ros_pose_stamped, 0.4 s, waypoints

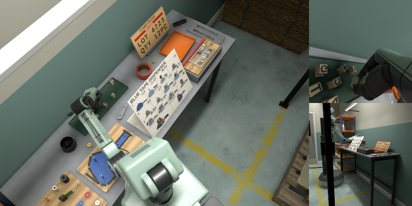R 744 -146 916, -12 -32 -94, 87 -49 6, 7, tips 20 37 149, 21 73 150, 8 54 76, -13 51 67. Base. Camera -93 104 2296, 39 -31 -87, -65 -76 -2
pose: {position: {x: 0.7440, y: -0.1457, z: 0.9164}, orientation: {x: 0.851, y: 0.495, z: -0.134, w: 0.110}}
gripper: {position: 0.0072}
thumb: {thumb_x: 0.0199, thumb_y: 0.0373, thumb_z: 0.1486}
index: {index_x: 0.0210, index_y: 0.0732, index_z: 0.1501}
middle: {middle_x: 0.0081, middle_y: 0.0539, middle_z: 0.0761}
ring: {ring_x: -0.0133, ring_y: 0.0510, ring_z: 0.0674}
base: {forward: 0.0000, left: 0.0000, turn_left: 0.000}

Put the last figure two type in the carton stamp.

pose: {position: {x: 0.7413, y: -0.1352, z: 0.8874}, orientation: {x: 0.850, y: 0.497, z: -0.137, w: 0.105}}
gripper: {position: 0.0000}
thumb: {thumb_x: 0.0209, thumb_y: 0.0503, thumb_z: 0.1446}
index: {index_x: 0.0230, index_y: 0.0612, index_z: 0.1460}
middle: {middle_x: 0.0081, middle_y: 0.0538, middle_z: 0.0761}
ring: {ring_x: -0.0133, ring_y: 0.0505, ring_z: 0.0679}
